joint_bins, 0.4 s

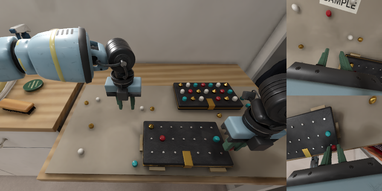R joints 87 63 -59 137 -94 103 -109, 347 -262 92, 0 0 -100, 0 -100 0, 18. L joints 124 21 -102 93 -82 81 -109, 502 63 93, 0 0 -100, -1 -100 0, 34. Torso joints 426. Base. Head 0 46. Camera 184 0 476, 70 0 -72, 0 -100 0

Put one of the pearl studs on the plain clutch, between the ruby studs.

151 101 101 128 128 128 158 0 126 152 127 101 128 132 77 79 128 128 128 128 128 128
